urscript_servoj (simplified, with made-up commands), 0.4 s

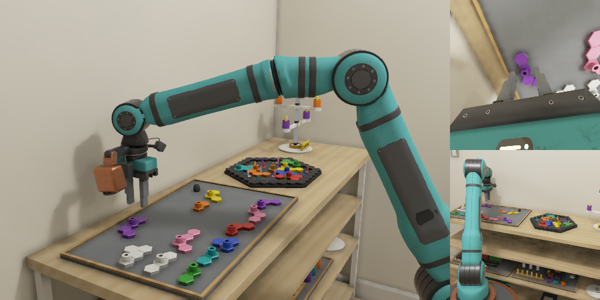R joints -3 22 84 0 74 -69, 866 38 78, 0 0 -100, -95 32 0, 36. Camera 433 1058 511, 18 -95 -26, -98 -19 0
servoj([-0.0475, 0.3805, 1.4716, -0.0043, 1.2864, -1.1956])
rq_move(172)

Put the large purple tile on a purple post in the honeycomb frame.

servoj([-0.0652, 0.4028, 1.4533, -0.0008, 1.2783, -1.1782])
